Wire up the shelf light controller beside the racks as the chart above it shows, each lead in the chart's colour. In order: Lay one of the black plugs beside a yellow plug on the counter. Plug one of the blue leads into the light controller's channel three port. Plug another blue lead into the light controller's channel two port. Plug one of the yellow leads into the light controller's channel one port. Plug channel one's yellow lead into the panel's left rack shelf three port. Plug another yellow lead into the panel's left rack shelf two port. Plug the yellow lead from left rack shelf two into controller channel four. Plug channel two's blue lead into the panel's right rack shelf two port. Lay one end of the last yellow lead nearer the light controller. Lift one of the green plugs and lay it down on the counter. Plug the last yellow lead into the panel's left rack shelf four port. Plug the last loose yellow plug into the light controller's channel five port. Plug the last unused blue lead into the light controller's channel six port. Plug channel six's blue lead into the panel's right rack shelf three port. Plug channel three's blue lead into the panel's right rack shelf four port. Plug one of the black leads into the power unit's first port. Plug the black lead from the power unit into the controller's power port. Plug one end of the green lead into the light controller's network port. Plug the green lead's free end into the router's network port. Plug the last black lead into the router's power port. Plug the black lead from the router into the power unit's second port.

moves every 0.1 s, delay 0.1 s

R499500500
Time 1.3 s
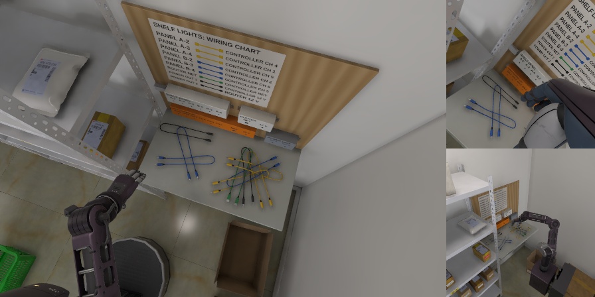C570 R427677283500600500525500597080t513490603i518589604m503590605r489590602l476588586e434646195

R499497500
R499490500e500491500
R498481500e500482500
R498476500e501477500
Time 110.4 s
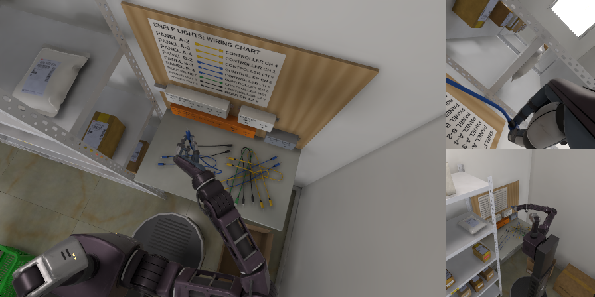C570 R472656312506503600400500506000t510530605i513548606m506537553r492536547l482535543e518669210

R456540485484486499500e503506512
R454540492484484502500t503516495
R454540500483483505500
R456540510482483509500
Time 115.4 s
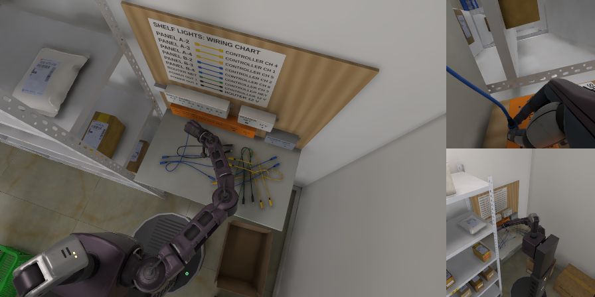C570 R462755369491576564411464530001t512530605i513549606m506537555r492536548l482534544e500706275

R461524489494503487500t500512496i502488496r500500499l500501499
R461529493494503486500t501514495i502486495m500500498
R466533497494503486500t502515494i502485494
R472534500494503486500t504516494i503484493
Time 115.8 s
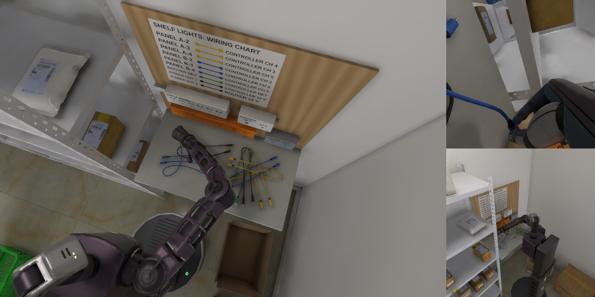C570 R448765365507581558408483536000t509530604i513549606m506537554r492536548l481535543e493697283

R482526501495503489500
R491517500497502493500
R497506499i500485494
R499502499499500499500t505514495i499488495
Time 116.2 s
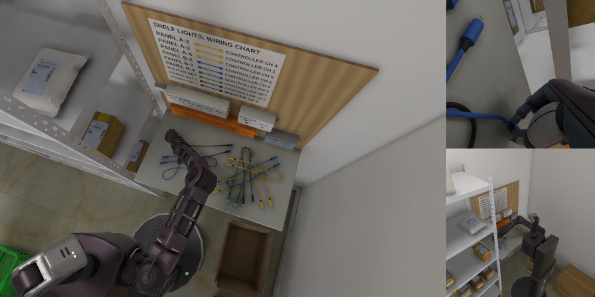C570 R441775365521583552408499540000t508531604i516547605m506537553r492536547l481535543e479694292

Rt506509498i499492498
Rt506508498i501493498m500500501
R498500499r500500501l501500501
Rt503508498
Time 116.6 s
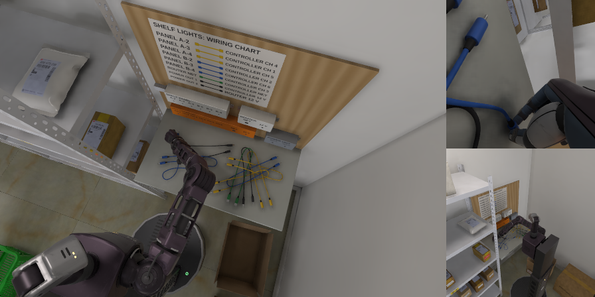C570 R441776365522583551408500540000t511530604i513549606m506537553r492536547l481535543e478693293

Rm500500501
R498500499
hold
hold
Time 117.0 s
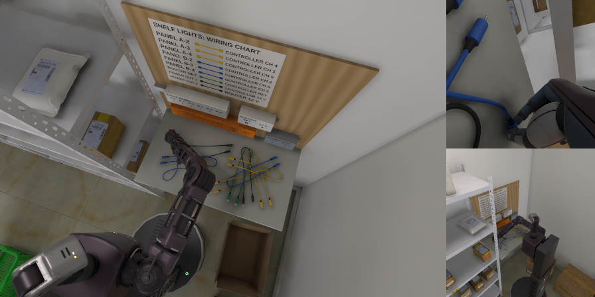C570 R441776365522583551408500540001t512530605i513549606m506537554r492536548l482535544e478694293

R499499499
hold
Rt500508497l500499500
Rt500504499i501496499
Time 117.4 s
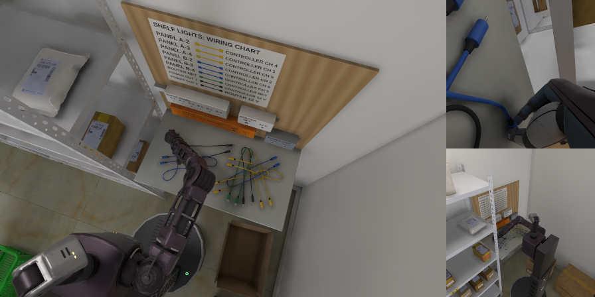C570 R441776365522583551408500540001t512530605i513549606m506537554r492536548l482535544e478693293

Rt501500500i500499500l500501500
Rt501498500i500502500l500501500
Rt501496500i499504500
Rt501491500i499509499m500500502r500500501l500500501
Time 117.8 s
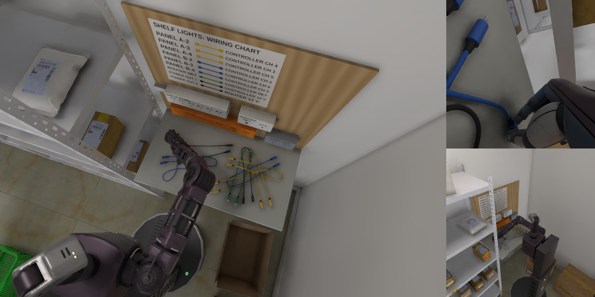C570 R441776365522583551408500540002t511528605i513550606m506537554r492536548l482535544e478693293

Ri499507499m500501503l501498503
Rt501496499i500504499m500501504r500497503l500499503
Rr500498504
R499496499t500501500m499498504r500499502l500500501
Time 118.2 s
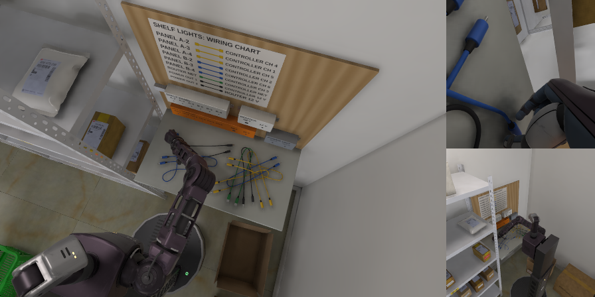C570 R441776365522583551408500540014t512521605i512557605m506538557r492535550l482534546e478693293

R499490499i500499500m499499504r500500502l500500501
R498483498502500499500r500500502l500500501
R497479496504499498500m500500502l500500501
R498478495507497497500r500500502l500500501
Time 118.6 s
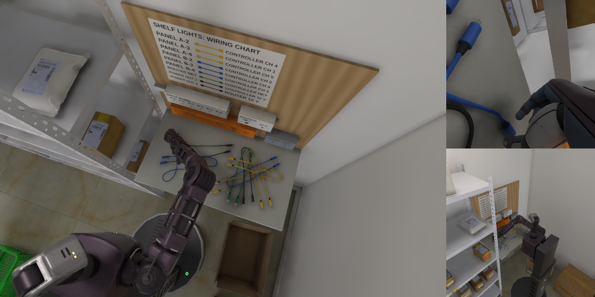C570 R441773365522583552408500540013t512521605i513557605m505537561r492534553l482534548e478690293

R499481498510496496500
R500491501511496496500l501499502
R500506502509497496500
R500513501506498498500
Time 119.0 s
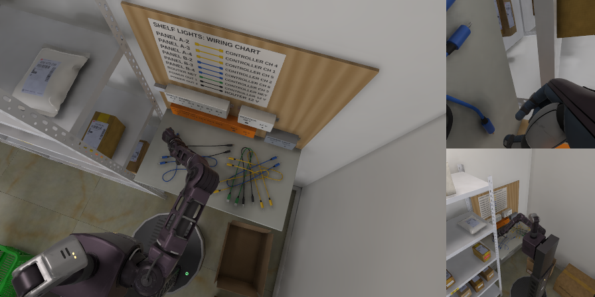C570 R441766364524575562407500536012t512522605i513557605m505536562r492534555l482534549e482686291

R499509500
hold
hold
hold
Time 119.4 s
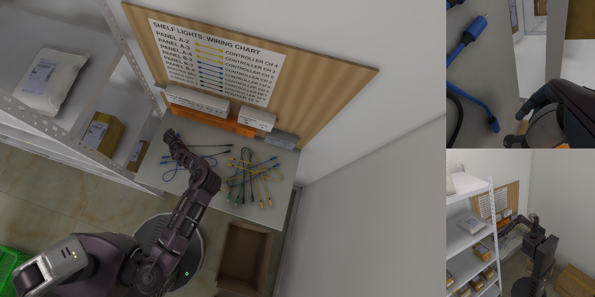C570 R441769365524571566406500534012t512522605i513557605m505536562r492534555l482533550e483692290

hold
hold
R500499500
hold
hold
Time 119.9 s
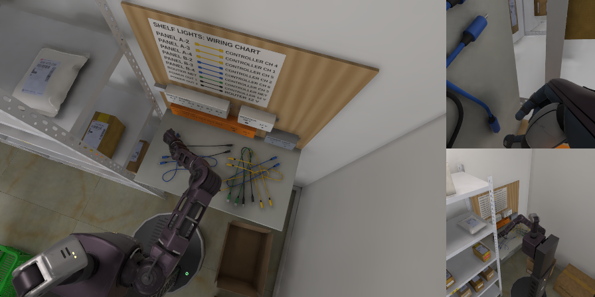C570 R441769365524571566406500534012t512522605i513557605m505536562r492534555l482533550e483692290

hold
R499503500501496501500
R499506500501492503500
R501511500501490505500
R502513499501491505500
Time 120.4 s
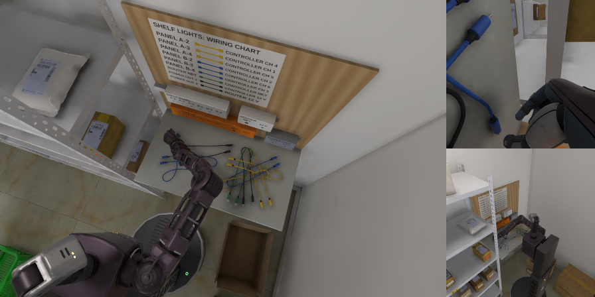C570 R441770365519571568404498529012t512522605i513557605m505536562r492534555l482533550e486696288

R502514499501494502500
R500512499
R498510499
R498509499
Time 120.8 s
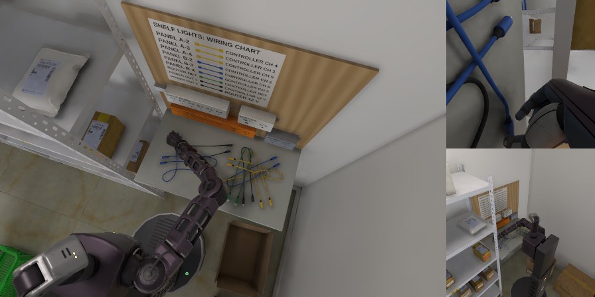C570 R442776365510571570402494520012t512522605i513557605m505536562r492534555l482533550e489708284

R499505500
Rt502500500
R499502500
Rt504500500
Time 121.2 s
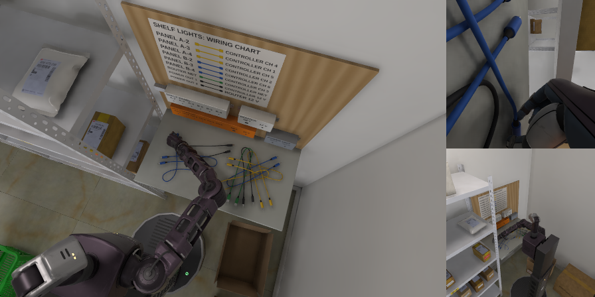C570 R442777365511570570402494520011t510522604i513557605m505536562r492534555l482533550e489710283

Rt505500500
R499502500500500501500
R499501500t506500500
Rt504504500i500496500
Rt503504500
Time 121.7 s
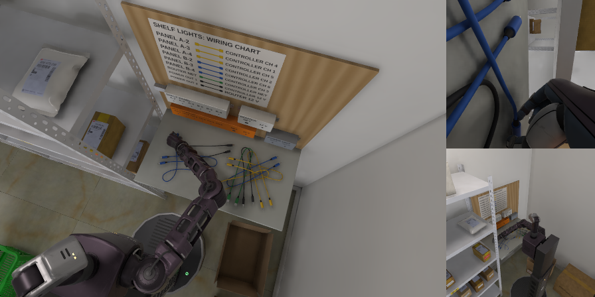C570 R442777365510570571402494520011t510522604i513557605m505536562r492534555l482533550e489711283

Ri500495500
Rt503504500i501495500
Rt503504500i501495500
Rt503499501i501494500
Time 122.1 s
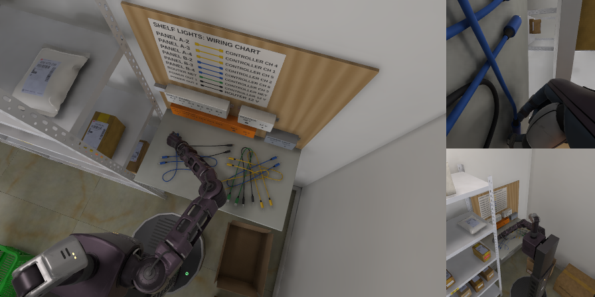C570 R442777365510570571402493520006t510525604i513552606m505536562r492534555l482533550e489711283

Ri501494500
Ri501493499
Rt502498500i501492499
Rt502506499i501492498m500500499
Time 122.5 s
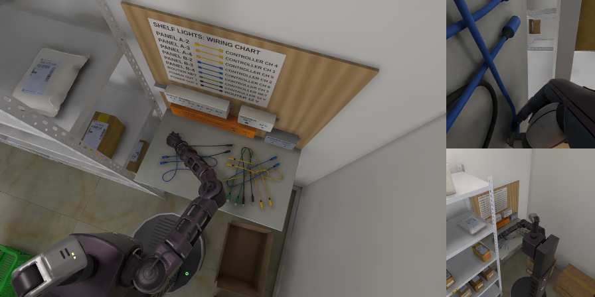C570 R441777365510570571402493520004t511525604i513548606m505537562r492534555l482533550e489711283

Rt503512497i502488495m500500497r500500498l500500498
Rt503516495i503485493
R500501500t503514496m500500497r500500497
R500499499i503485494m500500497l501500498
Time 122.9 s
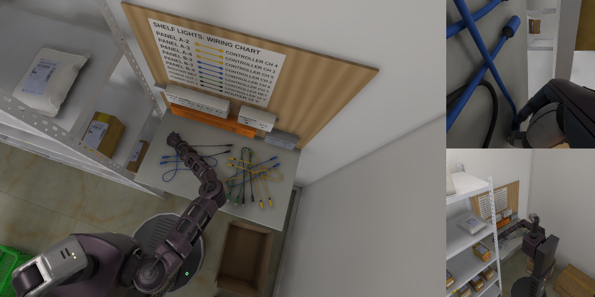C570 R441777365510570571402493520001t511528604i514547606m505537560r492534554l482533548e489711283

R499499499r500500498
Rm500500497r500500498l501500498
hold
R499501499t503513496m500500497r500500498l500500498
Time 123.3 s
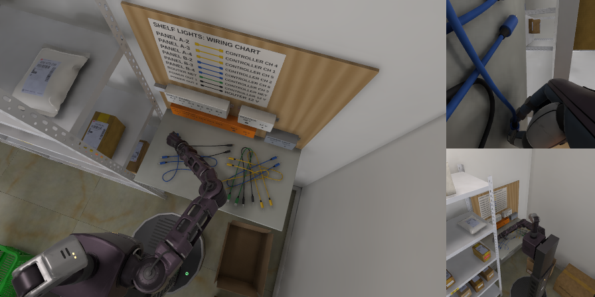C570 R442776365510570571402493520001t511528604i517546606m505537556r492534551l483533546e489710283

hold
Rt504514496i500485494m500500498r500500498l500500498
R499499499t504514495i500484493m500501498
R499495499500500500500t504514495r500501498l500501499
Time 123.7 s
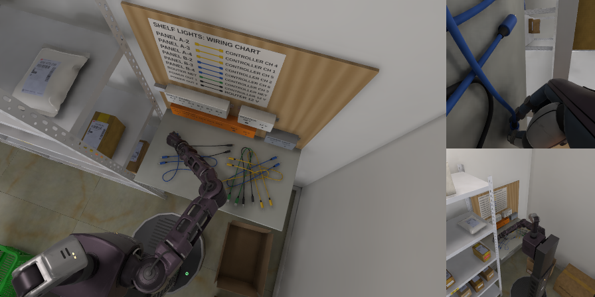C570 R442776366510570571402493520000t511529604i520545606m505537554r492533549l482533544e489710283

R501483502503501501500t506514495i498484493
R503467505507502502500t505511497i501490496l500501499
R508451500509504502500t504508498i501494498r499501500
R513441492509506500500t502508498m500500501r499502500l500501500
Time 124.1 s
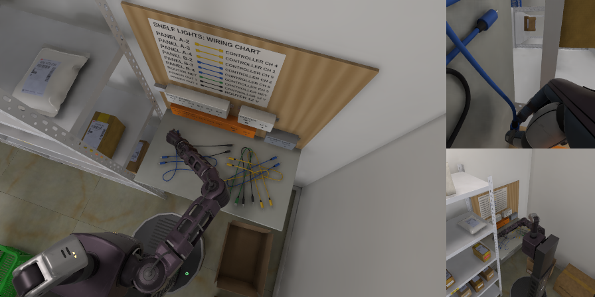C570 R443768367510566574403490522002t513527604i514546606m505538553r492534548l482534543e491707283

R517437485507506496500i501492498
R518438480503504491500t500510497i502490496
R516440474501502486500t500511497i502488496
R515441469499501483500t500513496i502487495
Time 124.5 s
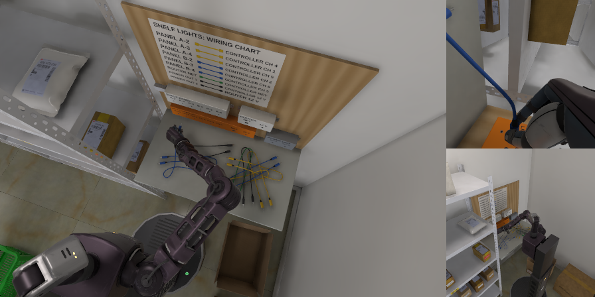C570 R450743360519559578404495527002t514527604i514546606m505538553r491536548l482535543e498683279

R515440468498499480500t500514495i502486494m500500499r500500499
R516442472498498479500t501516495i503484493l500500499e480425467
R514448477498497481500e488446466
R511458483498496485500e496466469
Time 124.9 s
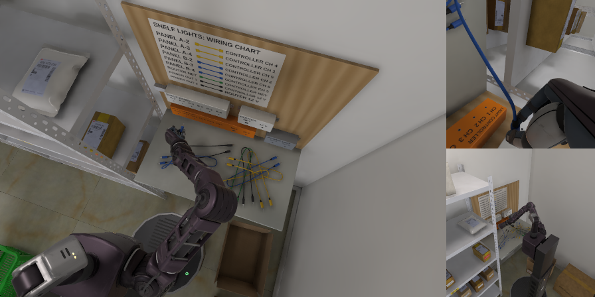C570 R457720348533553578406521526002t513527604i514546606m505538553r491536547l482535543e493650268

R510462486498495488500e499475471
R510464488499495491500e500480472
R509465489500496493500e502484472
R509465489500496494500e505488472
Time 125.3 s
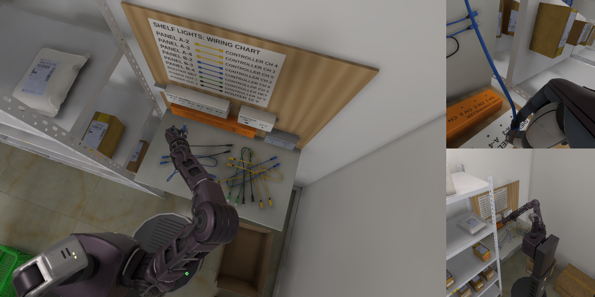C570 R462705343536549579408535520002t512527604i514546606m505538553r491536547l482535543e492639256

R510464488501496495500t501511497i502489496e514498472
R513457485503496495500t500507498i501493497e529513468
R518448481506497494500m500500501r500500501l500500501e538525465
R521442478509501493500t500509498i500491497e535527465
